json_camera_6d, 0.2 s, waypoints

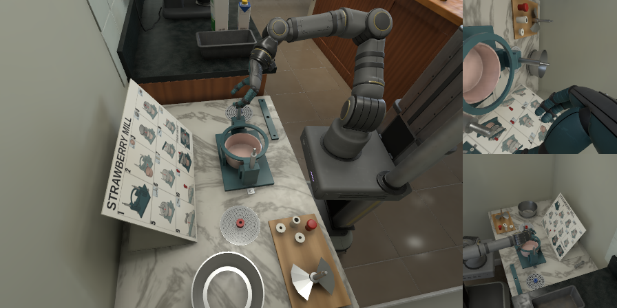R 14 -171 679, -74 49 46, 17 79 -59, 50, tips 13 8 104, 18 71 105, 3 70 105. Base. Camera 666, 3 -60 -80
{"arm": {"position": [0.014, -0.171, 0.679], "rotation": [0.650, 0.356, 0.671, 0.170, 0.793, -0.585], "gripper": 0.050, "thumb": [0.013, 0.008, 0.104], "index": [0.018, 0.071, 0.105], "middle": [0.003, 0.070, 0.105]}, "base": [0.000, 0.000, 0.000]}

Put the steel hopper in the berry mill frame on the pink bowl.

{"arm": {"position": [0.013, -0.160, 0.667], "rotation": [0.679, 0.354, 0.644, 0.170, 0.777, -0.606], "gripper": 0.046, "thumb": [0.013, 0.011, 0.104], "index": [0.018, 0.067, 0.105], "middle": [0.003, 0.067, 0.105]}, "base": [0.000, 0.000, 0.000]}
